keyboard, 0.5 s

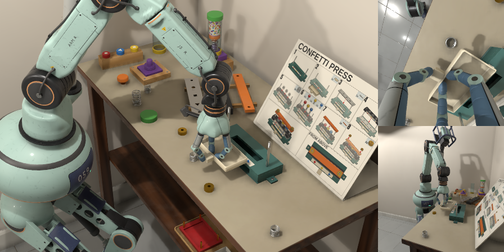R 62 1052 1297, -4 100 1, 85 3 52, 26, tips 0 -27 147, 14 12 144, -14 12 144. Camera 1895, 0 59 81, 100 0 0

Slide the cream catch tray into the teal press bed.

> d1 f11 s1 k1 j1 x15
